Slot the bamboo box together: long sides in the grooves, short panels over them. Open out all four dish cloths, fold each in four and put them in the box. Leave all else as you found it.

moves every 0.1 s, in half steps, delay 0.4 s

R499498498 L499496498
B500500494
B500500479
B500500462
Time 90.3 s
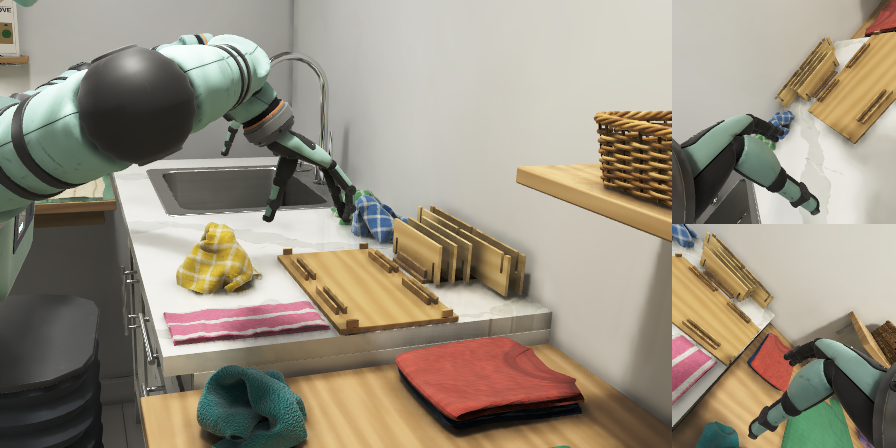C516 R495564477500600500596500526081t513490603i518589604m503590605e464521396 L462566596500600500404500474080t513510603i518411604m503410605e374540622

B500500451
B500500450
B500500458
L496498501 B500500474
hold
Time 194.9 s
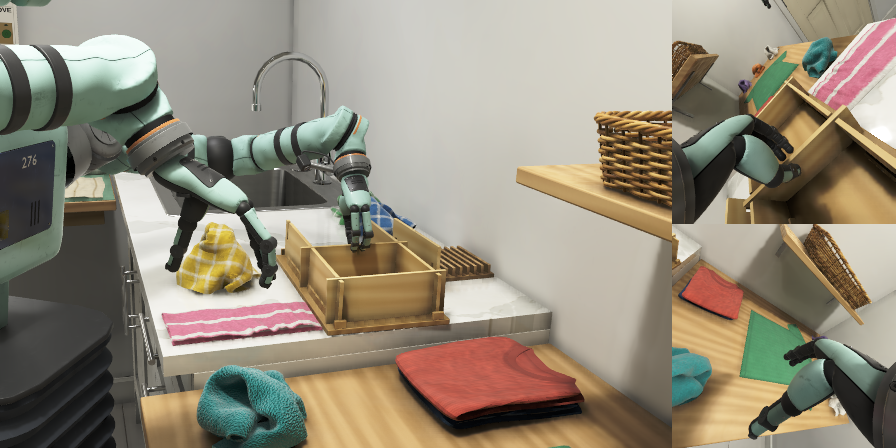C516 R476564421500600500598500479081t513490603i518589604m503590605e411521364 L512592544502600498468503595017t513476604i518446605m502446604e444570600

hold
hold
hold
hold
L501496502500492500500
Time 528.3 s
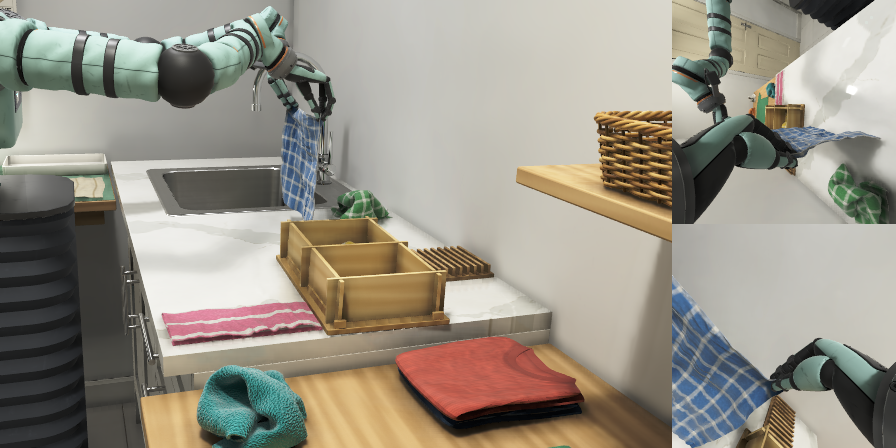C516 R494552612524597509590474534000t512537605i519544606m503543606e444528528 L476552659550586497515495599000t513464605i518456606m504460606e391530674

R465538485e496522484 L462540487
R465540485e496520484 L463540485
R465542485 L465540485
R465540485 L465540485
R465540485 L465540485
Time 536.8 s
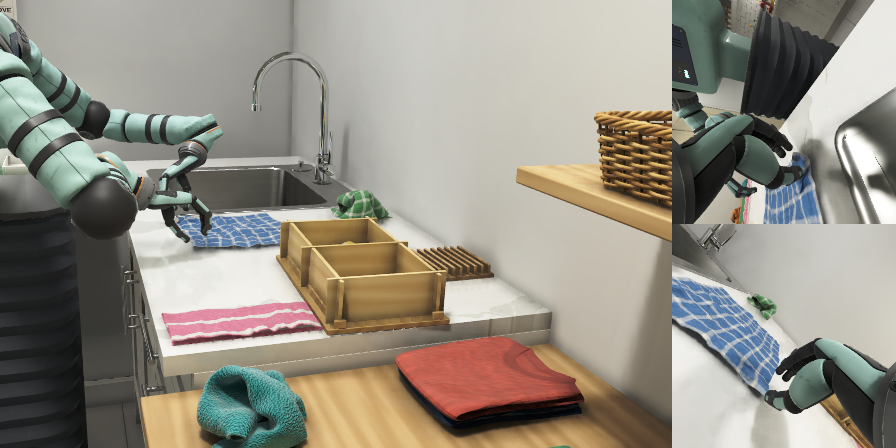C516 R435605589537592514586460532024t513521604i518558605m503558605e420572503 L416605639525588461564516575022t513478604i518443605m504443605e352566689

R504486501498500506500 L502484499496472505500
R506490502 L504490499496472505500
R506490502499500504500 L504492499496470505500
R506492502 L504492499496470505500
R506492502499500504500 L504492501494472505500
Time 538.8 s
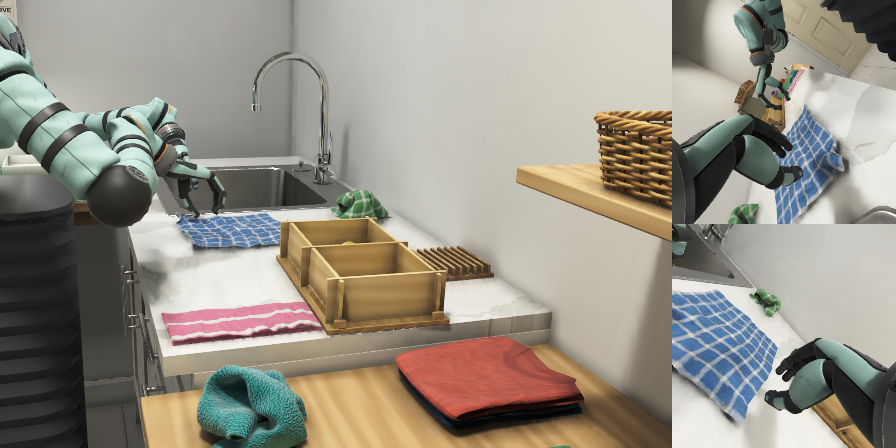C516 R440594592521598508591478534024t513521604i518558605m503558605e425568507 L422594641537592484455532584022t513478604i518443605m504443605e329572690

R508492502499500504500 L506492500496470505500e501514484
R508492502499500504500 L506492500496470505500e504518480
R505490504499500504500 L506492500496470505500e506518479
R505490504 L506492500496472507500e509520476
R506492502499500504500 L506492500496472505500e509520476
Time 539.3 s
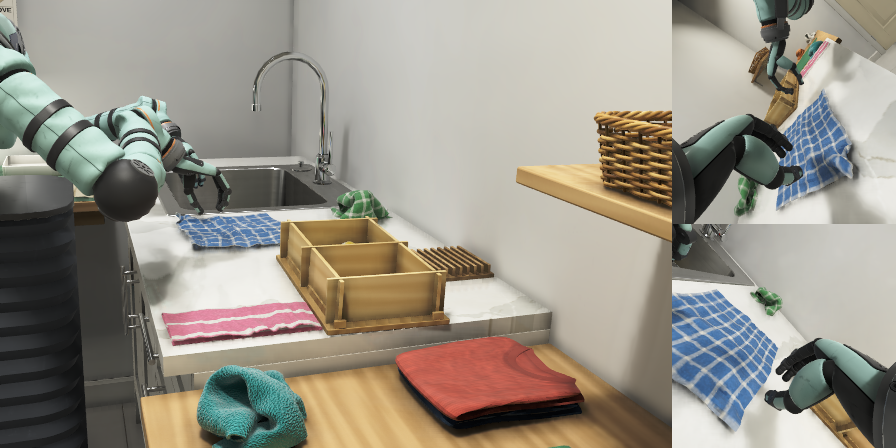C516 R443593592517598506592482534024t513521604i518558605m503558605e427565508 L424593642535593491432532566022t513478604i518443605m504443605e328576687

R504494499 L504492499499476504500e508516479
R502494499 L502492499499484504500
R500494500500500500500 L501494498499492502500
hold
hold
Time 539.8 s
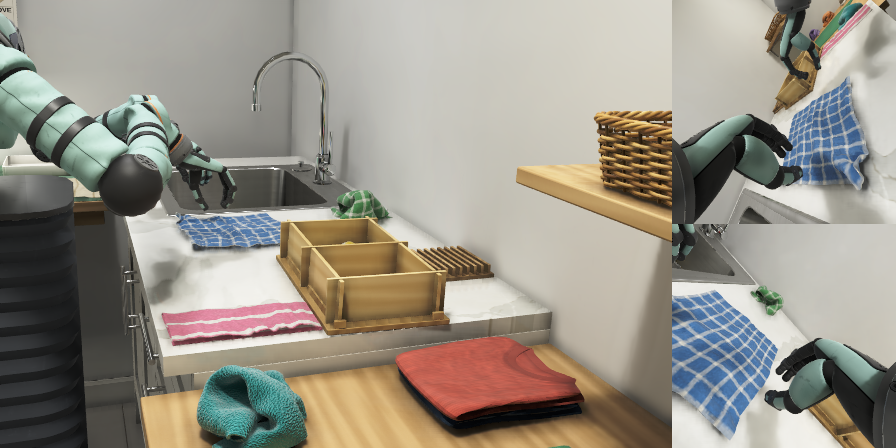C516 R444592593514599505593485534024t513521604i518558605m503558605e428564510 L426592642531595497416529545022t513478604i518443605m504443605e330581681

R502500501499500502500t500497500i500503500m500503500 L502500499499494502500t500504500i500497500m500497500
R507504504t500491500i500508500m500508500 L505504497499488504500t500509500i500491500m500491500
R511506505499500502500i500508500m500508500 L509508498498480508500t500509500i500491500m500491500
R515510506499500504500 L513510498497474510500t500507500
R515510506499500504500t500497500 L513510498497474510500
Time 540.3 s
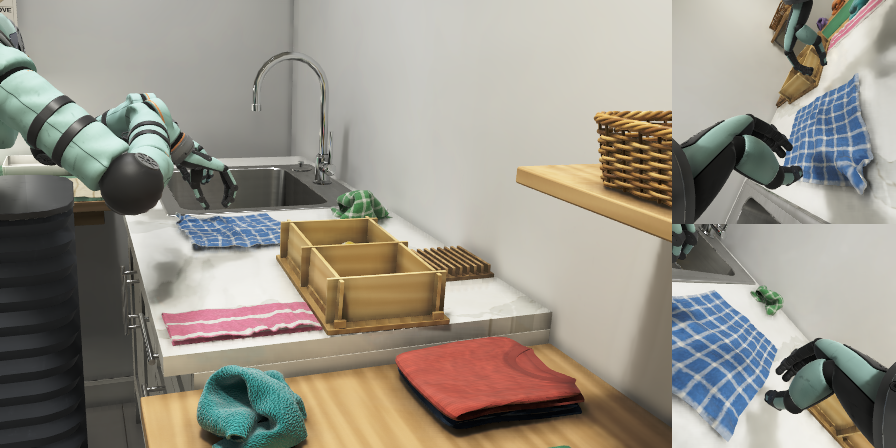C516 R445591594513599505593486534025t513521604i518558605m503559605e429564510 L427591642530595498413528540023t513479604i518443605m504442605e331582679

R515510506499500504500 L513510498497474510500
R514510508499500504500 L513510500497472510500
R514510508499500504500 L515508500498472508500
R516510509499500504500 L515510500497472510500
R516510509499500504500 L513510498497472510500
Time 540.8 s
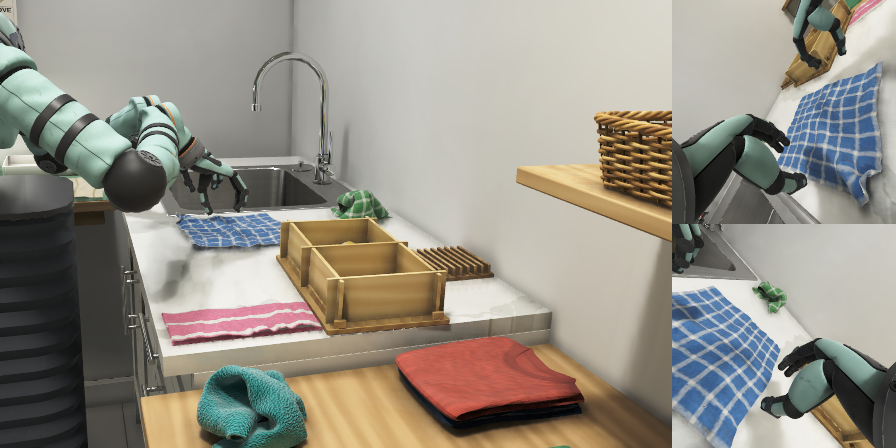C516 R449595596509599504593490535042t513512604i518566605m503566605e429563512 L430595642521598501404521519042t512488604i518434605m504434605e336586672

R514510508499500504500 L513510500497472510500
R514510508499500504500 L513508500497472510500
R514510508499500504500 L513510500497472510500
R514510508499500504500 L513510498497474510500e528500475
R514510508499500504500 L515510498497474510500e529492492
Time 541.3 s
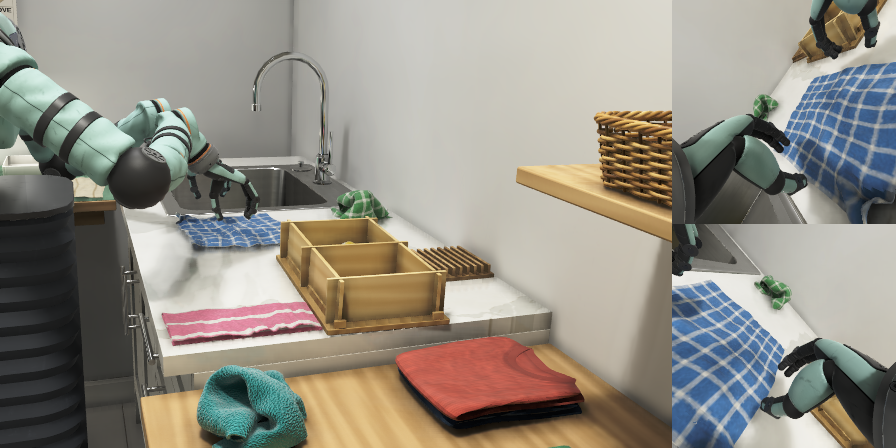C516 R454599598505600502594494535042t513512604i518566605m503566605e430562514 L434599642512599502401512491042t512488604i518434605m504433605e343590661

R514510508499500504500 L513512500498476508500e527490500
R509514505 L508514500498482506500e517494499
R504520501 L504518501499490502500
R500522500500500500500 L500520500500496500500
R498522499 L496522499
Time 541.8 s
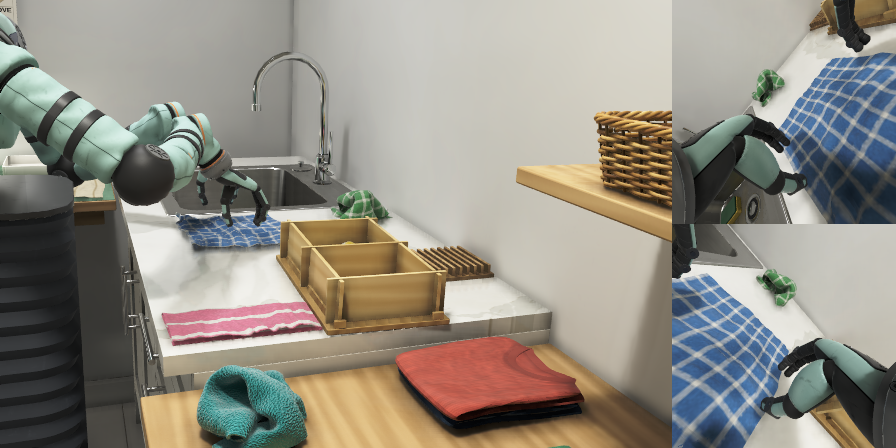C516 R458602601501600501594499535042t513512604i518566605m503566605e431561517 L438603642502600501406502466042t512488604i518434605m504433605e351589656

R498518499 L496520499
R498514501 L498516499
R498512499 L499512502
R498508499 L498508499
R498504499 L498504499
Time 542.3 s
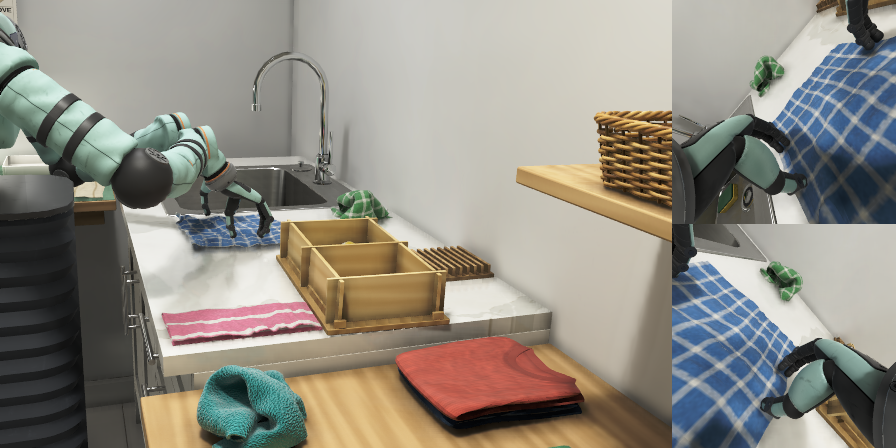C516 R459609601501600501594499535042t513512604i518566605m503566605e430564518 L439609642501600501408501462042t512488604i518434605m504433605e350589656

R498502499 L498502499
R498500499
L498500499
hold
hold
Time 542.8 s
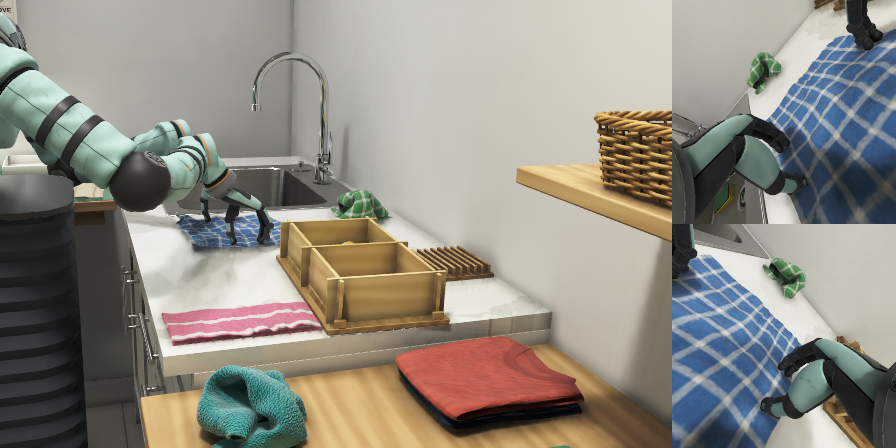C516 R459611601501600501594499535042t513512604i518566605m503566605e429565518 L439611642501600501408501462042t512488604i518434605m504434605e349590656

hold
Rt500504500i500497500m500497500 Lt500496500i500503500m500502500
Rt500506500i500495500m500495500 Lt500494500i500505500m500504500
Ri500495500m500495500 Lm500504500
Rt500504500i500494500m500495500 Li500505500m500504500
Rt500504500i500494500m500495500 Lt500496500i500504500m500504500
Ri500494500m500495500 Li500504500m500504500
Rt500504500i500494500m500495500 Lt500496500i500504500m500504500
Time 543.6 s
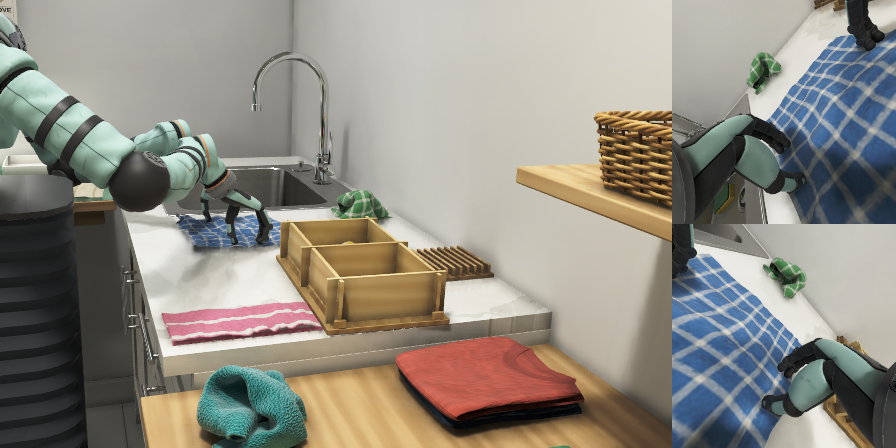C516 R459612601501600501594499535033t513517604i518562606m503562605e429565518 L439611642501600501408501462035t512485604i518437605m504437605e349590656

Rt500504500i500494500m500495500 Lt501496500i500504500m500504500
Rt500504500i500494500m500495500 Lt501496500i500504500m500504500
Rt500504500i500494500m500495500 Lt500496500i500504500m500504500
Rt500504500i500493500m500495500 Lt500496500i500504500m500504500
Rt500504500i500493500m500495500 Lt500495500i500505500m500504500
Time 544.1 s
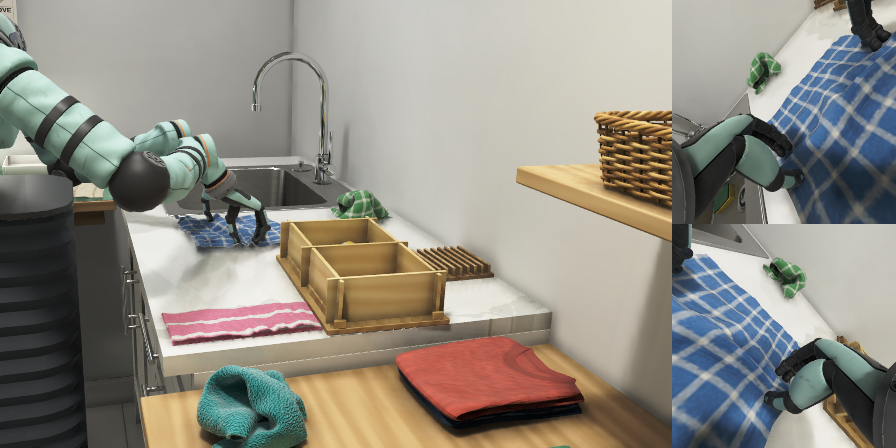C516 R459612601501600501594499535020t513521604i518554606m503555605e429565518 L439611642501600501408501462025t512481604i518443605m504443605e350589656

Rt500505500i500493499m500495500 Lt500495500i500505500m500504500
Rt499505500i500492498m500495500 Lt500495500i500505500m500504500
Rt499506500m500495500 Lt500495500i500505500m500504500
Rt499506500m500495500 Lt500495500i500505500m500504500
Rt500508500m500494500 Lt500495500i500506500m500504500
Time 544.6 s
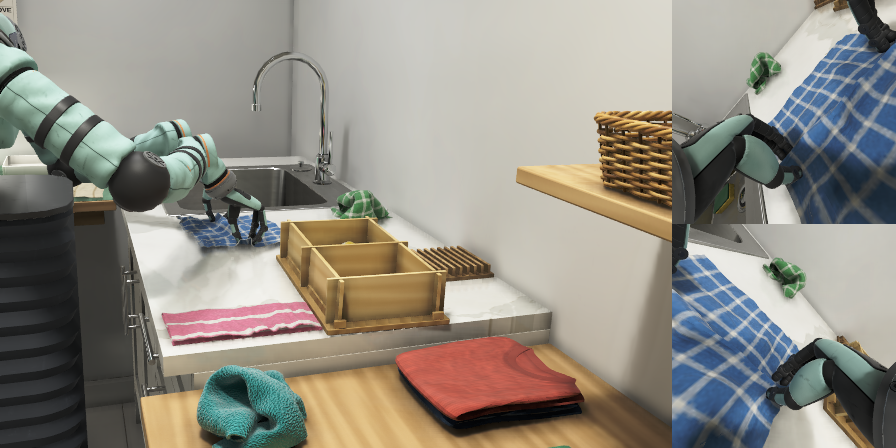C516 R459611601501600501594499535007t513526605i518544606m503547605e429565518 L439611642501600501408501462014t512476604i518450605m504449605e350589656

Rt500505499i500498499m500495499 Lt501494500i500506499m500504500
Rt500510497i499494498 Lt501494499i500507498m500505500
Rt500515495i499491496m500495497 Lt501497499m500505500
Rt501516495i498490496 Lm500505500
Lt500494498i499502499m500501499
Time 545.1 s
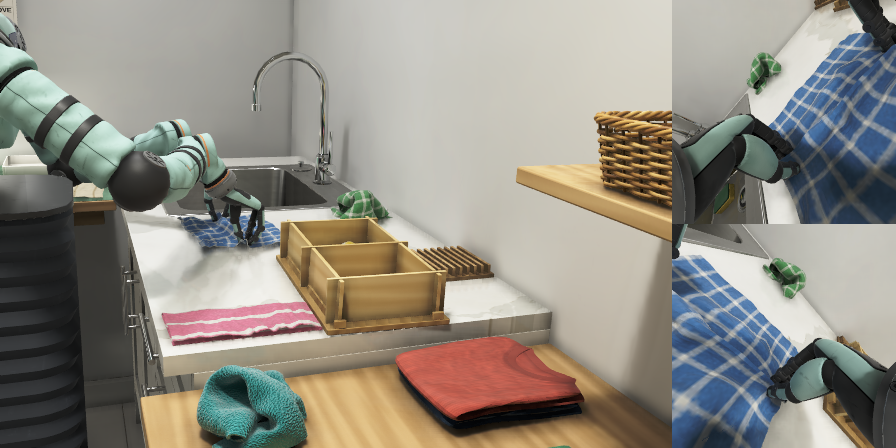C516 R459611601501600501594499535001t513528606i518542605m503542607e429565518 L439611642501600501408501462004t512472605i518456606m504454605e350589656

Lt501489497i498504498m500501498
Lt501485496i498506498m500502498
hold
hold
hold
Li500507497
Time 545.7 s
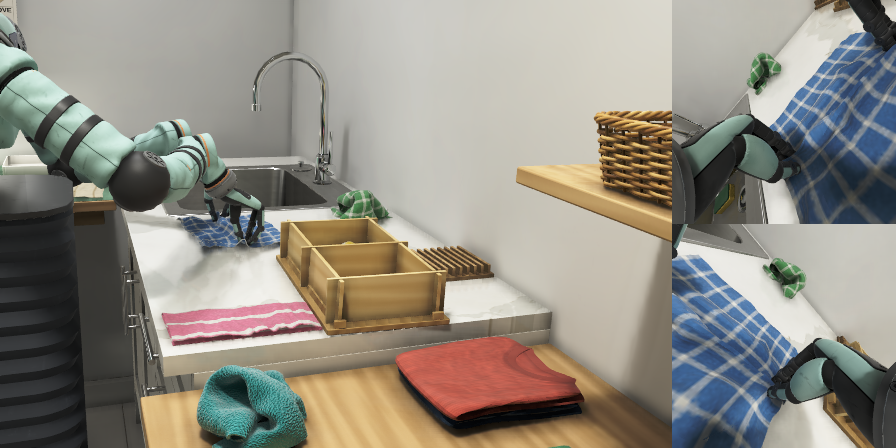C516 R459611601501600501594499535000t512528606i516541605m502541606e429565518 L439611642501600501408501462002t513471605i518457605m503456605e350589656

hold
hold
R501496498 L498498501
R501492498 L498492501
R500486500 L499486502
R498478499e508488500 L500480500
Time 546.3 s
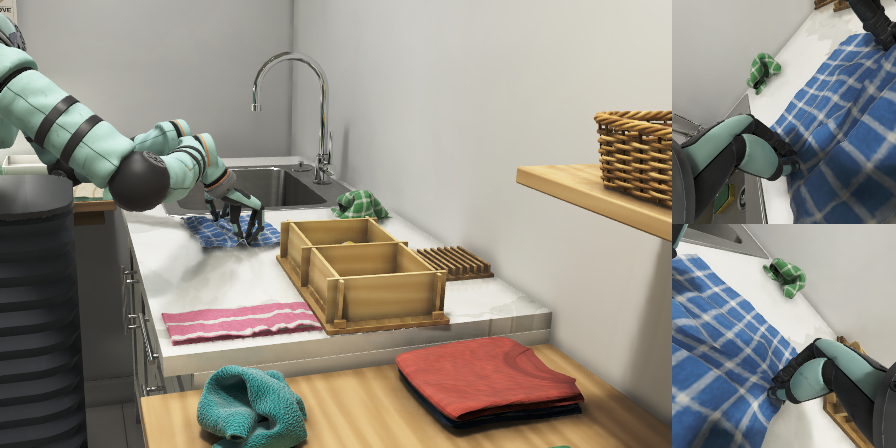C516 R459611601501600501594499535000t512528606i516541605m502541606e429565518 L439611642501600501408501462000t513469605i518457606m503456605e350589656

R498476499 L498476499
R498476499 L498476499
R498474499 L500476500
R500472500 L502472501e514494502
R504468501499498498500 L508468502501500498500e519488514
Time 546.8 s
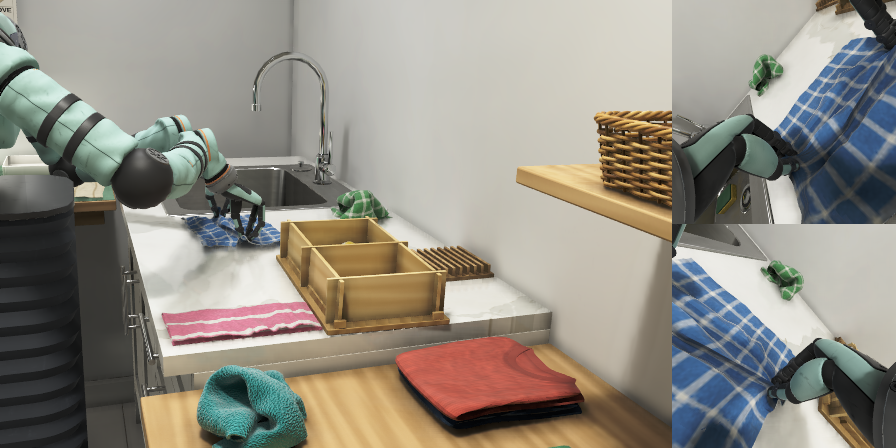C516 R459608601501600501594499535000t512528606i516541605m502541606e430563518 L439608642501600501408501462000t513469605i519457606m503457605e351589656

R504464501 L512464503501502498500e522486517
R504462501501498496500 L511462505501502498500e524482518
R504462501 L511460505501502496500e523484515
R504460501501498498500 L512460503501502496500
R506460502501498498500 L512462503501502498500
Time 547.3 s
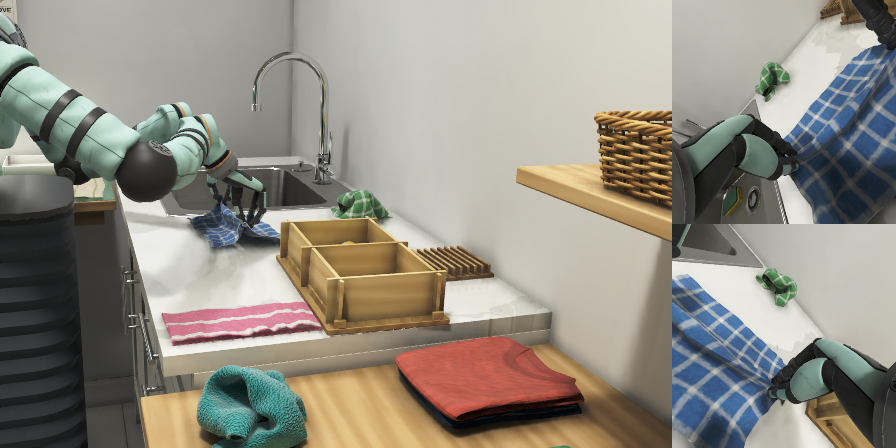C516 R460600601502600500593498536000t512528606i516541605m502541606e432560518 L441600643502600501407502463000t513469605i519457606m503457605e355587657

R506462502501498496500 L513460504501502498500
R508464502 L515462506501502496500
R512466503501500496500 L519466506503504497500
R515468505501502496500 L521470506503504497500
R519470506501504498500 L523470507501504496500
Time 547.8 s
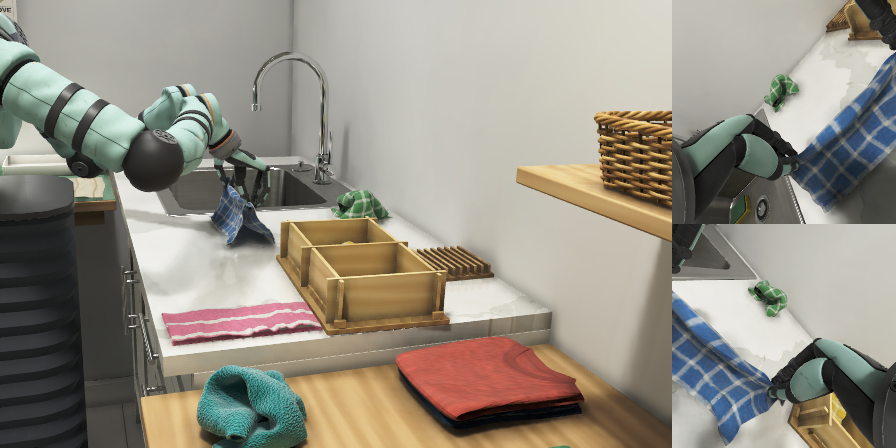C516 R462590602504600502593495537000t512528606i516541605m502541606e435556518 L445590644504600501407504464000t513469605i519457606m503457605e361584658

R519470506502504499500 L524470509501504496500
R519472506503504497500 L524472509501504496500
R520470504501504496500 L525470507501504496500
R520470504501504496500 L525470507501504496500
R517472505501504496500 L524472509
